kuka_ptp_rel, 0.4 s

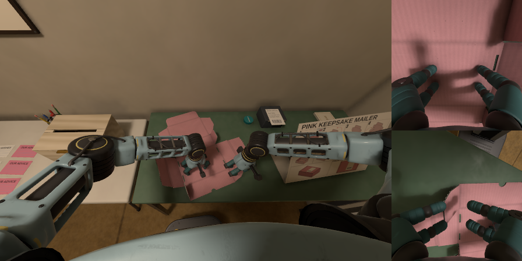R joints 63 65 -106 117 64 -56 -45, 327 -228 56, -3 12 -99, -24 96 13, 30, tips 19 -23 108, 19 23 109, -19 23 109, -19 -24 108. L joints 62 3 -107 74 66 -67 4, 381 -46 15, 0 0 -100, -23 97 0, 70, tips 18 43 129, 19 -43 129, -19 -43 129, -19 43 129. Torso joints 794. Base. Head -8 55. Camera 120 -12 703, 57 -8 -82, -14 -99 0

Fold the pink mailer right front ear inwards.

R: PTP_REL {A1 -0.91, A2 -8.04, A3 -1.09, A4 0.68, A5 -4.76, A6 -1.77, A7 10.25}
R: GRIP(27.7)
L: PTP_REL {A1 -0.06, A2 -0.26, A3 0.00, A4 -0.30, A5 0.02, A6 -0.06, A7 -0.03}
L: GRIP(71.0)
L: SET_thumb({thumb_x 0.7, thumb_y -1.2, thumb_z 0.7})
